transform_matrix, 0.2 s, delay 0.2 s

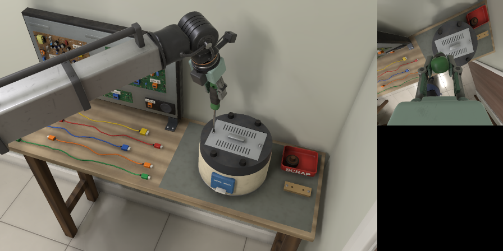R 708 -499 314, 32 -12 -94, -32 -95 1, 32. Base. Camera -15 -709 986, 63 25 -73, 37 -93 0
matrix: 0.894 -0.316 0.318 0.708 -0.294 -0.949 -0.118 -0.499 0.339 0.012 -0.941 0.314; gripper: 0.032
base: 0.000 0.000 0.000

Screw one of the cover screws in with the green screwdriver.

matrix: 0.226 -0.971 0.072 0.711 -0.917 -0.237 -0.322 -0.497 0.330 0.006 -0.944 0.311; gripper: 0.000
